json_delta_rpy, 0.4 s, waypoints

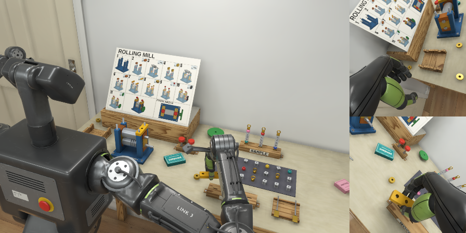R 336 -385 107, 1 -1 -100, 94 33 1, 18, tips 14 30 124, 23 63 125, 5 64 125, -10 43 56, -22 42 51. L 452 361 211, 0 0 -100, -71 70 0, 36, tips 15 -21 124, 21 -72 125, 4 -73 125, -12 -73 122, -27 -75 109. Base. Camera -484 -546 821, 81 29 -51, 35 -94 2

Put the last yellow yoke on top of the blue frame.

{"right": {"position": {"x": 24.2, "y": 78.1, "z": 21.7}, "rotation": {"roll": -0.1, "pitch": 0.1, "yaw": 13.0}, "grip": 0.04, "thumb": {"thumb_x": 3.4, "thumb_y": 26.0, "thumb_z": -9.3}, "index": {"index_x": -2.1, "index_y": -11.8, "index_z": -4.3}, "middle": {"middle_x": -0.3, "middle_y": -12.6, "middle_z": -5.2}, "ring": {"ring_x": -0.3, "ring_y": -0.1, "ring_z": -0.1}, "little": {"little_x": 0.8, "little_y": -0.9, "little_z": 0.8}}, "left": {"position": {"x": 0.0, "y": 0.6, "z": -0.1}, "rotation": {"roll": -0.2, "pitch": 0.1, "yaw": -0.4}, "grip": 0.39, "thumb": {"thumb_x": -0.3, "thumb_y": 0.8, "thumb_z": 0.1}, "index": {"index_x": 0.0, "index_y": -0.4, "index_z": 0.0}, "middle": {"middle_x": 0.0, "middle_y": 0.4, "middle_z": 0.0}, "little": {"little_x": -0.9, "little_y": -0.5, "little_z": 0.9}}, "base": {"forward": -0.1, "left": 0.4, "turn_left": 0.0}}
